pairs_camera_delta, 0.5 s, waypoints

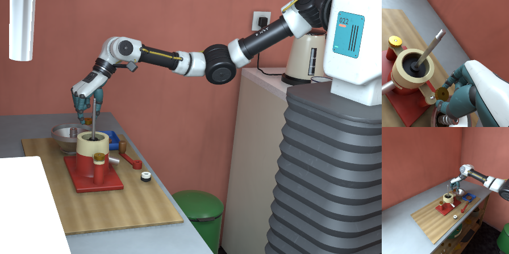R -302 -24 1696, -9 94 33, -70 18 -70, 13, tips 15 27 124, 15 64 126, 7 45 62, -10 43 56, -22 41 51. Base. Camera 714, 8 -94 -33

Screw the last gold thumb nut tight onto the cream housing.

position x=-1 y=+8 z=+3 grip=-13 thumb thumb_x=+3 thumb_y=+21 thumb_z=-7 index index_x=+4 index_y=-21 index_z=-8 middle middle_x=+0 middle_y=+0 middle_z=+0 ring ring_x=+0 ring_y=-1 ring_z=+0 little little_x=+1 little_y=+0 little_z=+0 | base forward=+0 left=+0 turn_left=+0.0
